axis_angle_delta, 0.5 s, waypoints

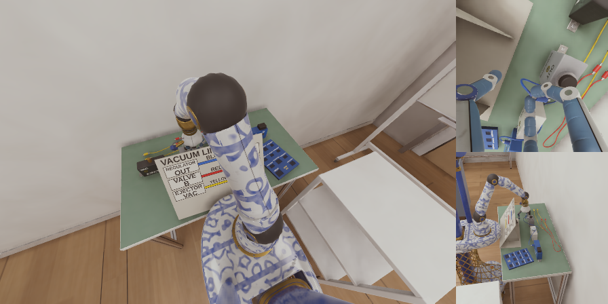R 475 104 119, 3 0 -100, 99 -13 3, 39, tips 0 -63 147, 10 1 138, -9 1 137. Base. Head -22 54. Camera 7 124 718, 55 -22 -81, -37 -93 0

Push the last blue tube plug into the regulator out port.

position: -2.1 4.8 -6.6; rotation: -0.08 -0.54 0.84 7.7; gripper: 2.3; thumb: 0.0 0.0 0.0; index: -0.9 -0.1 -0.5; middle: 0.9 -0.1 -0.5
base: 0.0 0.0 0.0
